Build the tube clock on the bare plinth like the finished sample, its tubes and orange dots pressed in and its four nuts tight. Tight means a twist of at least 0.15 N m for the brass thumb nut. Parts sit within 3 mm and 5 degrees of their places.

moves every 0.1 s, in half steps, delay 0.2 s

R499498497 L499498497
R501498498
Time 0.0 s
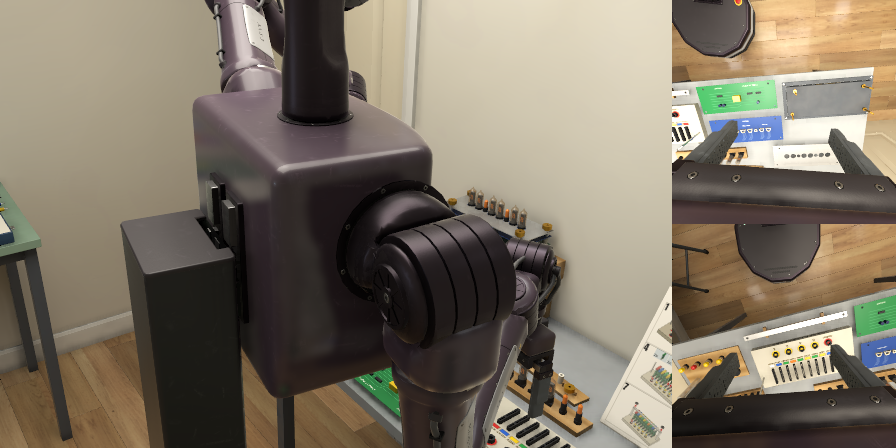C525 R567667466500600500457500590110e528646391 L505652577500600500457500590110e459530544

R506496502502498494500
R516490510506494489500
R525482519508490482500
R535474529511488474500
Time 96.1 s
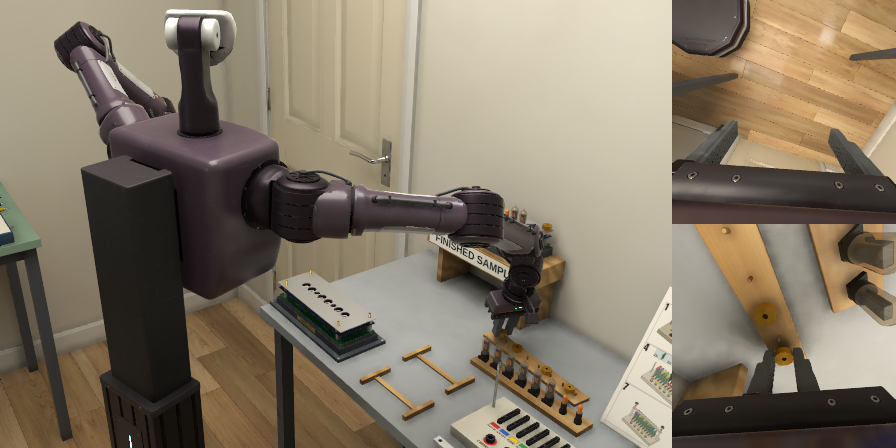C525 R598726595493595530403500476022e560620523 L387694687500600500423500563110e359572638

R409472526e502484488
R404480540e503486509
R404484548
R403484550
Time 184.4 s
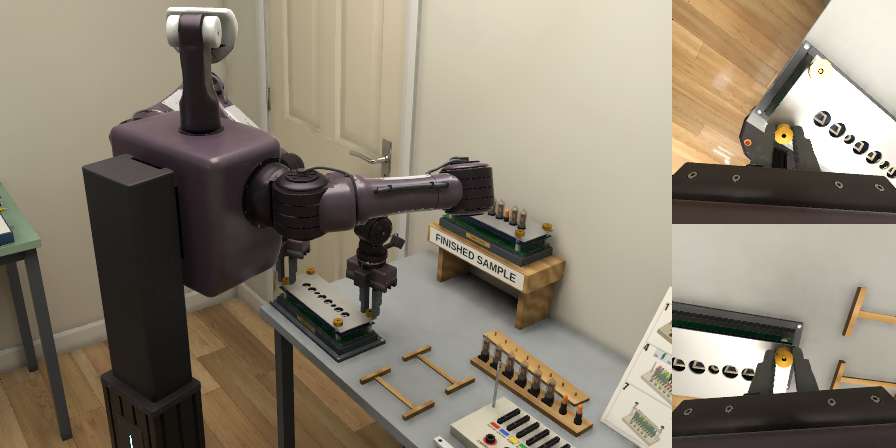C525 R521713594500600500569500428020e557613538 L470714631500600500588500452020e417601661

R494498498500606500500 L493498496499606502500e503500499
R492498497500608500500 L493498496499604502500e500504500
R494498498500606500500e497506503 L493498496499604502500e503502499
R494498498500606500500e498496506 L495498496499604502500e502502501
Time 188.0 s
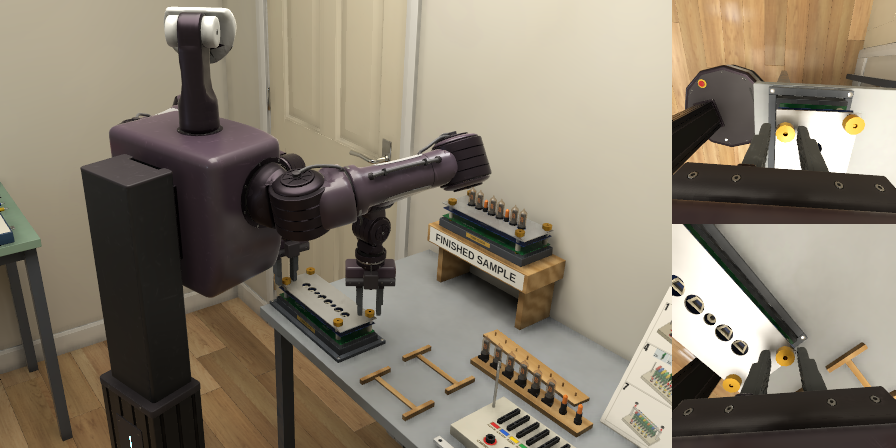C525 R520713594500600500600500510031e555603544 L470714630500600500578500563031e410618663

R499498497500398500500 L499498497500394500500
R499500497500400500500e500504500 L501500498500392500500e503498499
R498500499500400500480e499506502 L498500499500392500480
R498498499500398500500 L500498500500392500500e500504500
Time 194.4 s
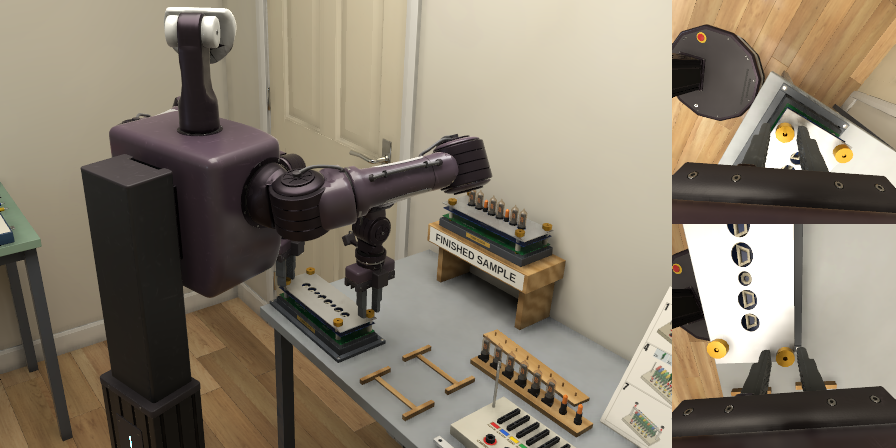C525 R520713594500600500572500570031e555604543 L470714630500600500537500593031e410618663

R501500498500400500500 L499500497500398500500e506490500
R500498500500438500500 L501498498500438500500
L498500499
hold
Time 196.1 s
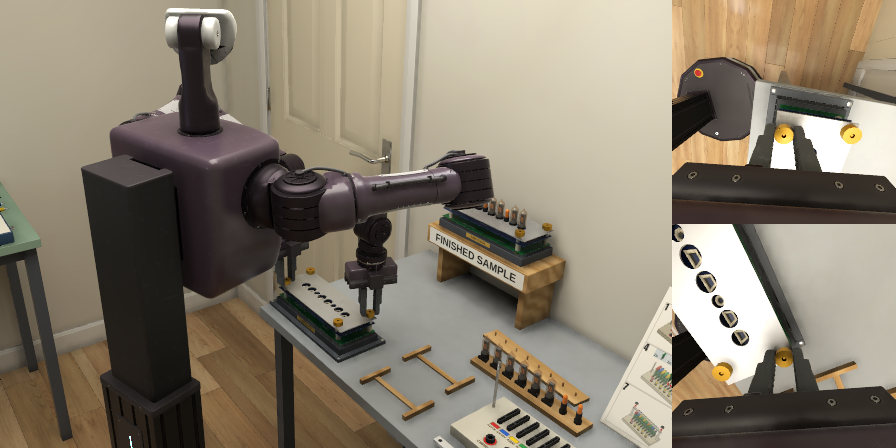C525 R520714594500600500599500517020e557610540 L470714631500600500583500556022e413610663

R495500496500608500500e501518498 L497498495500610500500e517476493
R495500496500610500500 L496498494499610502500
R495500496500610500500 L496498494499608502500
R495500496500610500500 L496498494499610502500e507496498
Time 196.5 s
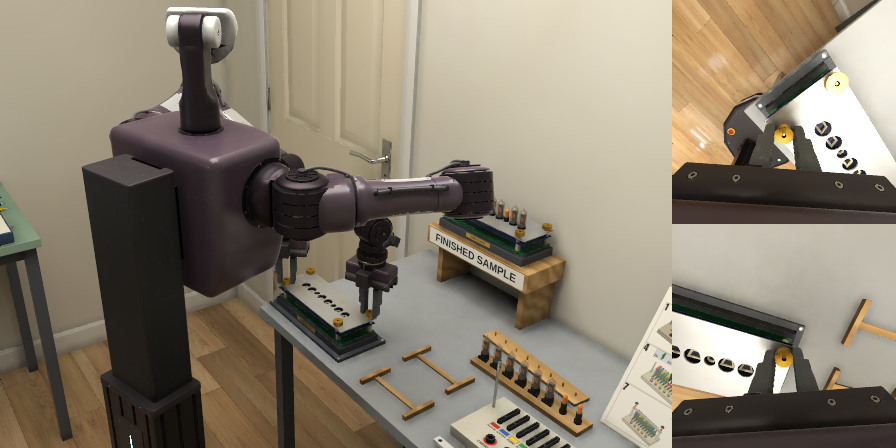C525 R521714594500600500579500438020e558614538 L470714631500600500597500476022e415604662

R493500496500608500500 L496498494499610502500
R492500497500608500500e497504508 L495498496499610502500e502502501
R492500497500610500500e499492508 L495498496499610502500
R492500497500610500500e499502504 L493498496500610500500e503500499
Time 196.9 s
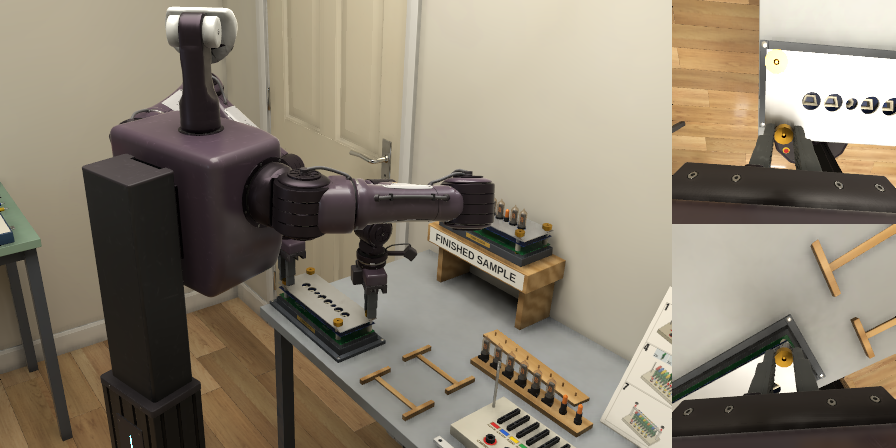C525 R521714594500600500507500400020e558619536 L470714631500600500547500412022e417602661

R494500498499608502500e502506501 L495498496500610500500e502504501
R494500500499608502500e496498505 L494498498499610502500e503506499
R494500500500610500500 L494498498499608502500e502504501
R494500500500610500500 L494498498500610500500
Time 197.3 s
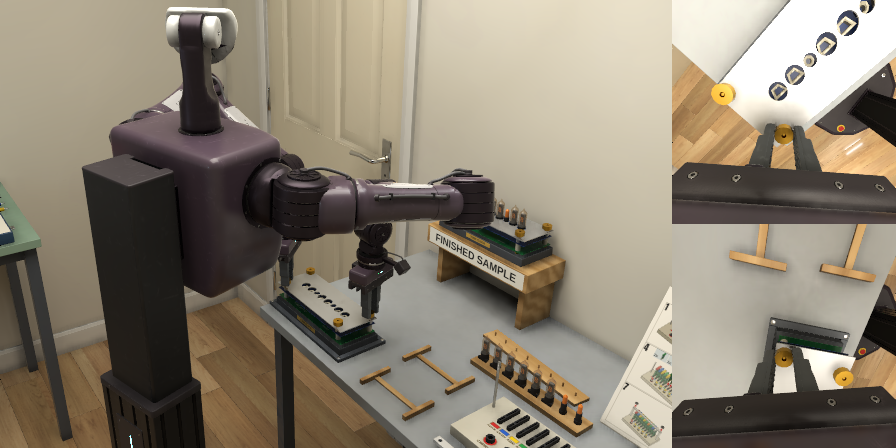C525 R521714594500600500430500428020e558618536 L470714631500600500466500406022e417602661

R494500500502608501500e499498504 L494498498500610500500e503502499
R496500501502608501511 L494498498502610501510
R496498501500610500500e499506502 L496498501500608500509
R496498501500602500500 L496498501499602502500
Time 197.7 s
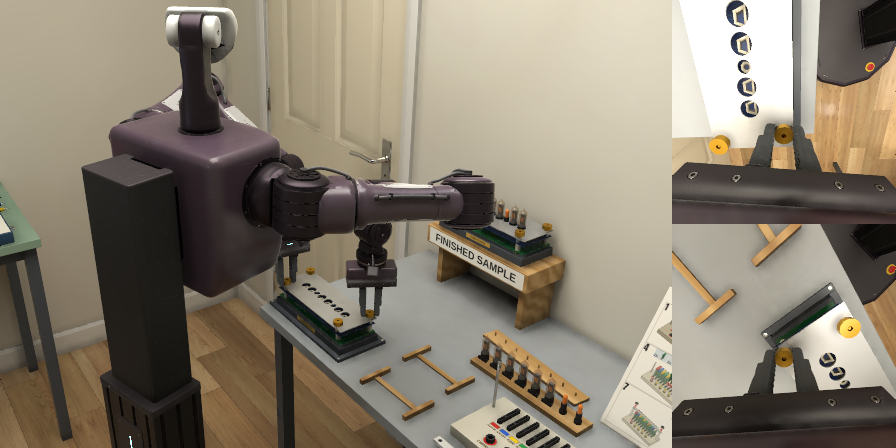C525 R520714594500600500400500503020e558618536 L470714630500600500407500462022e417601661

R496498501500562500500 L496498501502562501500
R498500499500514500500 L498498499502512501500
R500500500500456500500 L499500497500456500500
R500498500500410500500e499484508 L499500497500412500500
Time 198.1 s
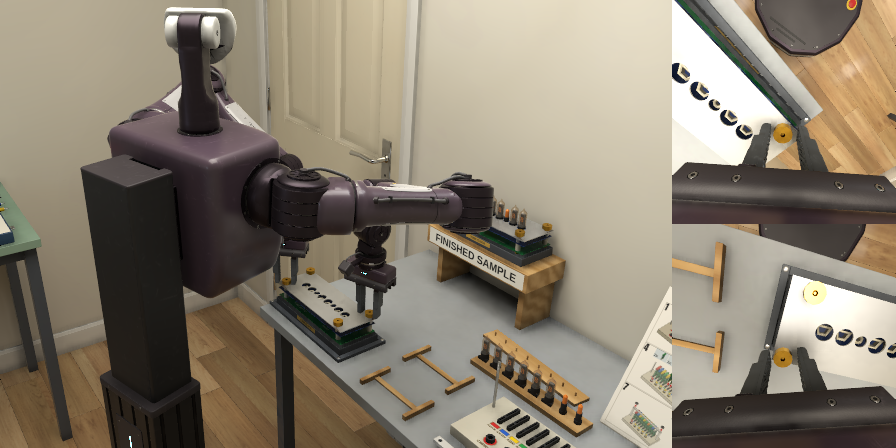C525 R520714594500600500419500558031e558620536 L469714631500600500402500519031e419598659

R498498499500392500500 L498498499500394500500
R496498499500392500500 L497498501500392500500
R497498497500392500500e499480508 L498500499500390500500
R499498497500390500500 L499500497501390498500
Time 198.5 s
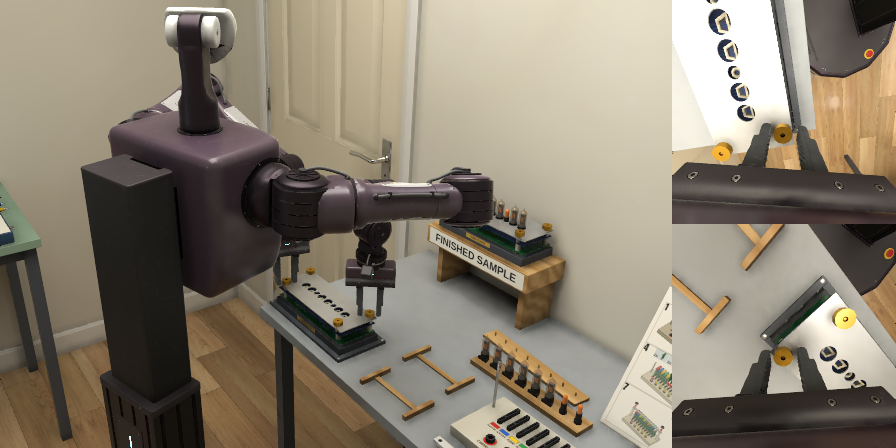C525 R520714594500600500400500496031e558618537 L470714630500600500410500456031e417602661

R500498500500390500500 L498498499501392498500
R498500499502390501500e499480510 L498498499500392500500e493522502
R499500497500390500500 L500500500500390500500
R499498497500392500500 L499500497500390500500
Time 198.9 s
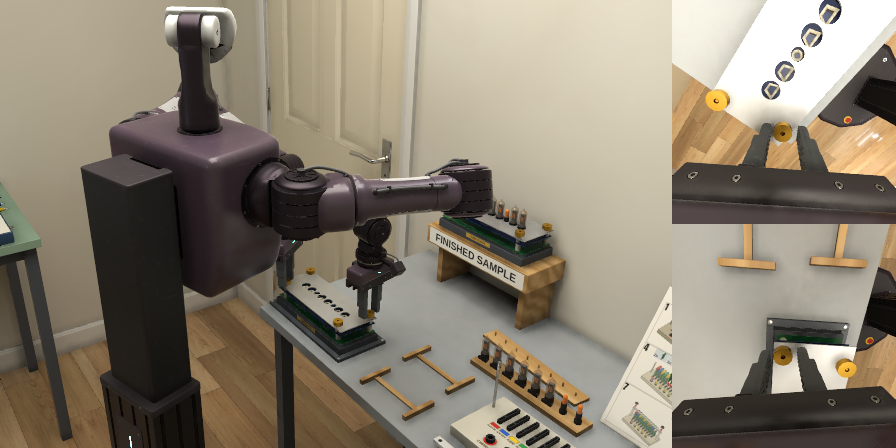C525 R520714594500600500436500423031e557614539 L470714631500600500473500404031e414608662

R498498499500392500500 L499498497500392500500
R498498499500390500500e496478513 L499498497500392500500e497518501
R499498497500390500500 L498500499502390501500
R498498499500390500500 L498500499502390501500
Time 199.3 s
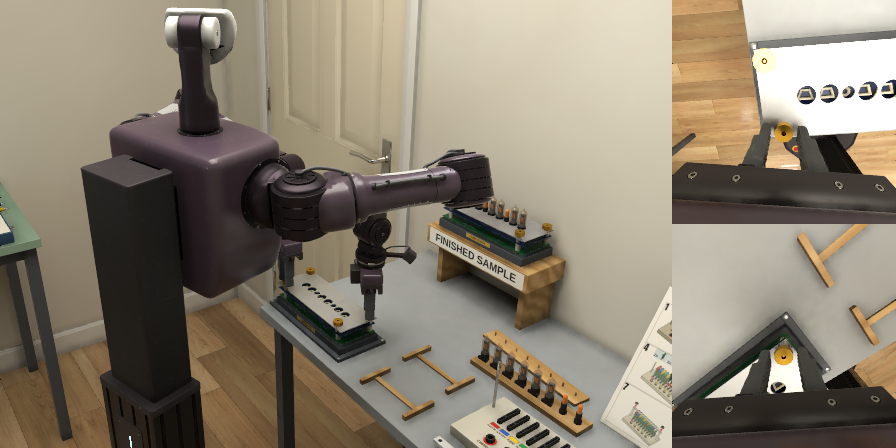C525 R520714594500600499514500401031e557610540 L470714630500600499553499415031e411613663

R498500499500390500500e493478515 L499498497500392500500
R498498499502392501500 L499498497500392500500
R499498497500392500500e499494502 L498498499500390500500e500502500
R501498498500390500500 L498500499500390500500e504492499
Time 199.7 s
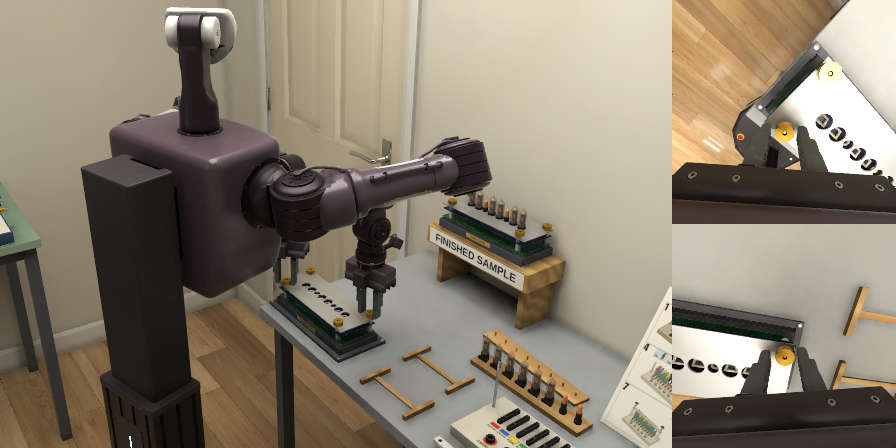C525 R520714594500600499583500444031e555605543 L470714630500600500598500482031e410618663

R501500498500390500500e499502504 L501498498500392500500
R498500499500392500500e500506500 L499500497500392500500e503500497
R499500497500392500500 L498500499502390501500e506494500
R498498499500390500500e499500502 L499498497502390501500
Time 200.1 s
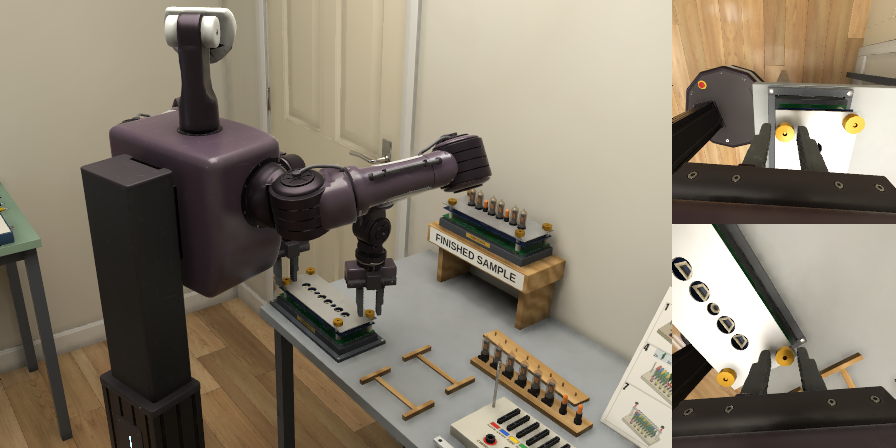C525 R520714594500600500597500524031e555603544 L470714630500600499579500561031e409618663

R498498499500390500500 L499498497500392500500e502496501
R499498497500390500480e504508495 L498498499500392500480
R499498497500392500500 L498498499500390500500
R499500497500400500500 L499500497500398500500e494518500
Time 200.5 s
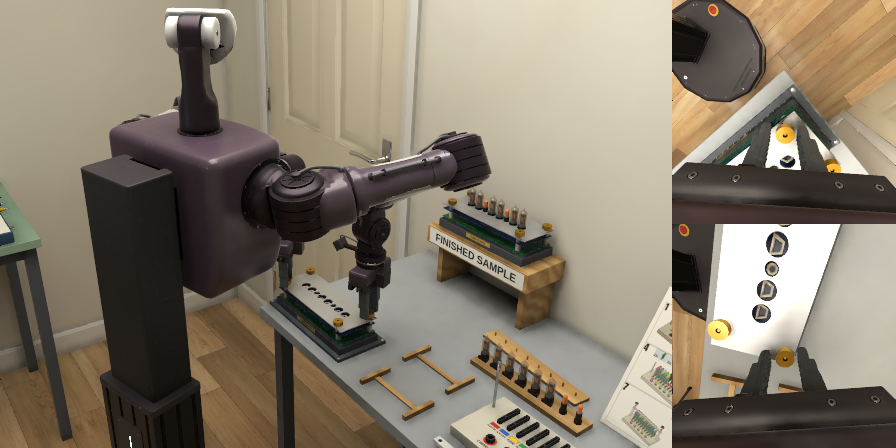C525 R520714594500600500547500588031e555602544 L470714631500600500508500600031e410618663

R498500499500438500500 L498500499500438500500
L498500499
hold
hold
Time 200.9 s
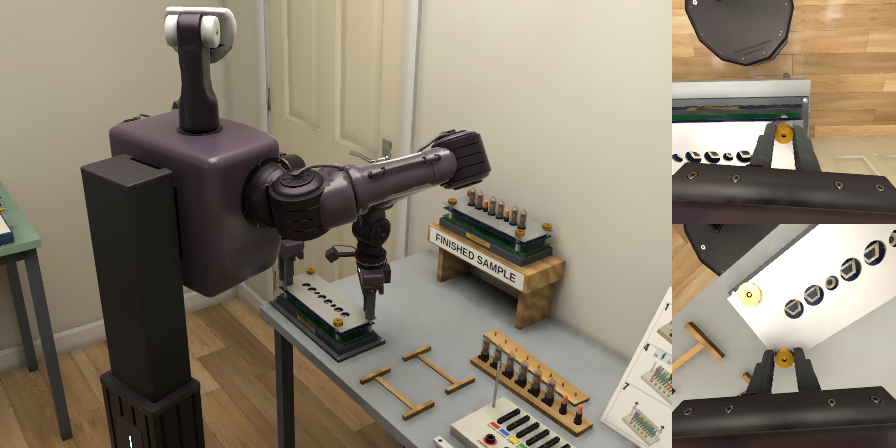C525 R520714594500600500490500600022e555602544 L470714631500600500451500587021e409620663

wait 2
R499500497500546500500 L499500497500548500500
R499500497500592500500 L499500497500594500500e506482502
R499500497500608500500 L499500497500608500500
R499500497500610500500 L499500497500608500500
